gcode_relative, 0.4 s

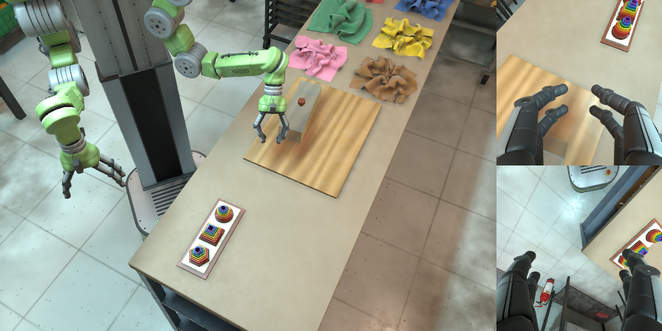R 469 -210 274, 11 0 -99, 15 99 1, 126, tips 18 -74 147, 18 74 147, -18 74 147, -18 -74 147. L 396 350 124, 50 -24 -83, -43 -90 0, 35, tips 18 25 147, 18 -25 147, -18 -25 147, -18 25 146. Base. Camera 1213 -29 1237, -54 19 -82, 37 93 -2

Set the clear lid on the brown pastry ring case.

T2 G91 G1 X-54.4 Y77.1 Z8.7 A0.0 B0.2 C5.2 S35.2
